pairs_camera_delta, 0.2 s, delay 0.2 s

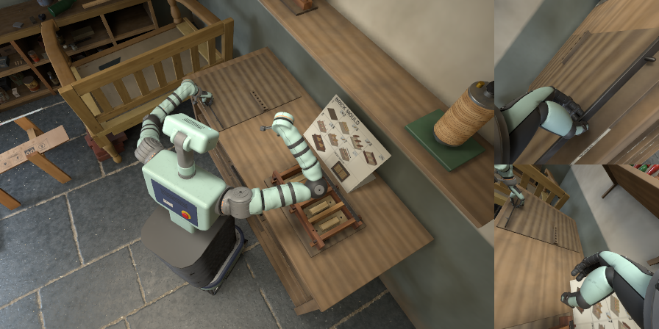R 145 -154 1313, 0 50 87, 20 -85 49, 32, tips 12 17 104, 18 62 105, 3 62 106. L -236 -372 1788, 0 49 87, -88 42 -23, 8, tips 13 -28 104, 18 -49 105, 4 -48 105. Base. Camera 1388, 0 -50 -87

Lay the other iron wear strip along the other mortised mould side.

R: position x=+0 y=+0 z=+0 grip=+1 thumb thumb_x=+0 thumb_y=+0 thumb_z=+0 index index_x=+0 index_y=+0 index_z=+0 middle middle_x=+0 middle_y=+0 middle_z=+0 | L: position x=+0 y=+0 z=+0 grip=-7 thumb thumb_x=+0 thumb_y=-1 thumb_z=+0 index index_x=+0 index_y=+5 index_z=+0 middle middle_x=+0 middle_y=+3 middle_z=-1 | base forward=+0 left=+0 turn_left=+0.0
